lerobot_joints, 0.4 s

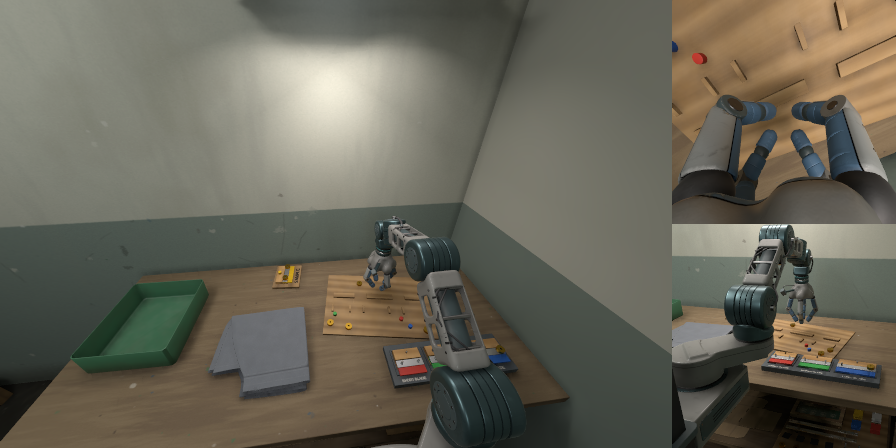R joints 44 -45 49 67 0 64 -8, 671 -105 80, -1 0 -100, 99 17 -1, 34, tips 0 -27 157, 27 0 158, 0 26 157, -26 0 157. Torso joints 578. Base. Camera 29 152 773, 85 -10 -52, -12 -99 0
{"j1.pos": 44.3, "j2.pos": -45.3, "j3.pos": 48.8, "j4.pos": 67.3, "j5.pos": -0.5, "j6.pos": 64.4, "j7.pos": -8.3, "grip.pos": 21, "thumb_x.pos": 0.0, "thumb_y.pos": -26.5, "thumb_z.pos": 157.2, "index_x.pos": 26.5, "index_y.pos": 0.0, "index_z.pos": 157.6, "middle_x.pos": 0.0, "middle_y.pos": 26.4, "middle_z.pos": 157.3, "ring_x.pos": -26.5, "ring_y.pos": 0.0, "ring_z.pos": 157.0, "t1.pos": 577.8, "forward.pos": 0.0, "left.pos": 0.0, "turn_left.pos": 0.0}

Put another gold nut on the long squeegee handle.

{"j1.pos": 31.6, "j2.pos": -36.0, "j3.pos": 59.5, "j4.pos": 50.5, "j5.pos": -0.2, "j6.pos": 69.8, "j7.pos": -28.3, "grip.pos": 21, "thumb_x.pos": 0.0, "thumb_y.pos": -26.9, "thumb_z.pos": 157.0, "index_x.pos": 26.8, "index_y.pos": 0.0, "index_z.pos": 157.4, "middle_x.pos": 0.0, "middle_y.pos": 26.2, "middle_z.pos": 157.2, "ring_x.pos": -27.0, "ring_y.pos": 0.0, "ring_z.pos": 156.7, "t1.pos": 577.8, "forward.pos": 0.0, "left.pos": 0.0, "turn_left.pos": 0.0}
